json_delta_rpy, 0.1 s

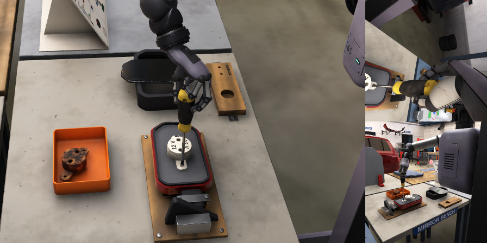R 457 14 231, 20 25 -95, -80 60 -2, 26, tips 13 18 104, 19 56 105, 5 56 105, -8 36 47. Base. Camera 665 871 969, -17 -73 -67, -98 18 6

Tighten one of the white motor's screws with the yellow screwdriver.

{"arm": {"position": {"x": -0.2, "y": 0.2, "z": 4.8}, "rotation": {"roll": 0.1, "pitch": -0.1, "yaw": -0.3}, "grip": 0.13}}
